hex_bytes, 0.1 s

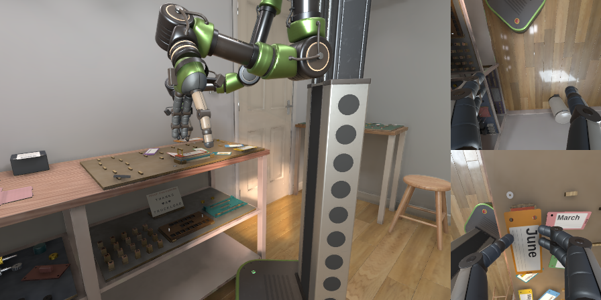R -193 167 1028, -3 100 -1, -64 -1 76, 39, tips 0 -29 145, 12 28 147, -12 28 147. L -72 74 477, -1 100 -1, 53 0 -85, 126, tips 0 75 145, 12 -74 147, -12 -74 147. Base. Camera 295, -1 22 98, 100 3 0

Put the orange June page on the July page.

82A7FF80A7FC7F5800CE58008008008008008008008008007D280781680680A8000008008008008008008008008008007EB7F77FA
